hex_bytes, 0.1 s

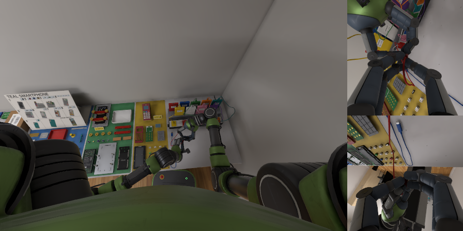R 64 807 257, -40 76 -51, 92 34 -22, 1, tips 0 -10 129, 12 6 129, -12 10 131. L 52 796 238, 31 54 78, 39 67 -63, 0, tips 0 4 143, 12 -9 146, -12 1 143. Base. Head 3 62. Camera 953, 0 88 47, 100 0 0

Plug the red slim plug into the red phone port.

800800800800800800F218007E680180081B80080081B801800800800800800800FFF800800800800800800800800800800800800800800
